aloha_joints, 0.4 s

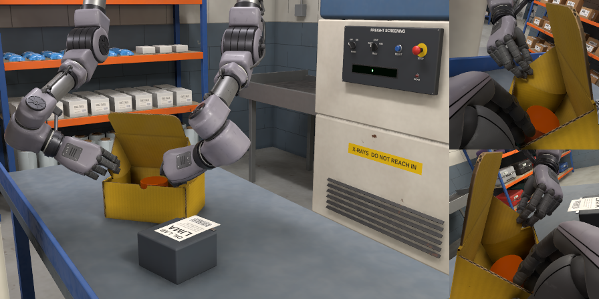R joints 21 -3 50 51 -102 -53, 336 -81 133, -76 26 -60, 33 94 -1, 15, tips 15 31 124, 22 59 125, 5 62 126, -12 42 58, -28 39 53. L joints 22 0 49 52 -103 -54, 338 107 134, -76 -25 -60, -33 94 2, 16, tips 14 -29 124, 22 -59 125, 5 -61 126, -12 -42 58, -28 -39 53. Torso joints 704. Base. Camera 1467 542 505, -93 -27 -26, -28 96 -1
[0.376, -0.006, 0.859, 0.908, -1.794, -0.948, 0.17, 0.014, -0.029, 0.124, 0.022, -0.059, 0.125, 0.005, -0.061, 0.126, -0.012, -0.042, 0.058, -0.028, -0.039, 0.053, 0.364, -0.050, 0.877, 0.881, -1.773, -0.929, 0.16, 0.015, 0.031, 0.124, 0.022, 0.059, 0.125, 0.005, 0.062, 0.126, -0.012, 0.042, 0.058, -0.028, 0.039, 0.053, 0.704, 0.000, 0.000, 0.000]

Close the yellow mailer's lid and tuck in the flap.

[0.145, 0.098, 1.383, 1.010, -1.648, -0.647, 0.33, 0.015, -0.023, 0.124, 0.022, -0.069, 0.125, 0.005, -0.070, 0.126, -0.012, -0.041, 0.065, -0.027, -0.038, 0.059, 0.255, -0.011, 1.207, 0.949, -1.708, -0.862, 0.31, 0.015, 0.024, 0.124, 0.022, 0.069, 0.125, 0.005, 0.069, 0.126, -0.012, 0.041, 0.065, -0.027, 0.038, 0.059, 0.704, 0.000, 0.000, 0.000]
